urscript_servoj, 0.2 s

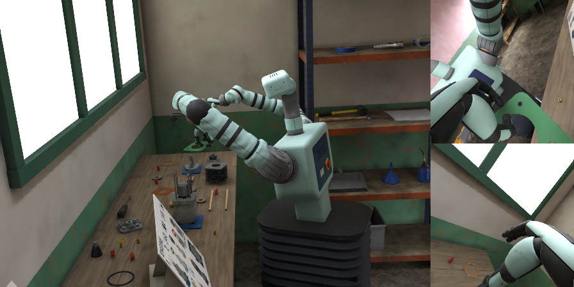R joints 61 85 -28 95 -141 64 -145, 628 -421 325, 52 7 -85, 83 -28 48, 81, tips 13 -10 103, 18 89 104, 3 90 105. L joints 136 47 -106 85 -75 139 -4, 387 97 319, -1 1 -100, 99 -16 -1, 8, tips 14 -25 91, 15 -53 91, 5 -37 53. Torso joints 228. Base. Camera -457 1790 886, 41 -87 -28, -91 -41 -7
servoj([1.0562, 1.4804, -0.4807, 1.6600, -2.4615, 1.1153, -2.5376]) # right
rq_move(0) # right
set_thumb([0.013, -0.010, 0.103]) # right
set_index([0.018, 0.089, 0.104]) # right
set_middle([0.003, 0.090, 0.105]) # right
servoj([2.3702, 0.8198, -1.8447, 1.4905, -1.3013, 2.4341, -0.0718]) # left
rq_move(230) # left
set_thumb([0.014, -0.025, 0.091]) # left
set_index([0.015, -0.053, 0.091]) # left
set_middle([0.005, -0.037, 0.053]) # left
set_torso([0.228])
set_base([0.000, 0.000, 0.0000])

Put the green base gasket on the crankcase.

servoj([2.3157, 0.7854, -1.8360, 1.3924, -1.2486, 2.3695, 0.0611]) # left
rq_move(255) # left
set_thumb([0.015, -0.032, 0.088]) # left
set_index([0.015, -0.048, 0.089]) # left
set_base([0.000, 0.000, 0.0001])
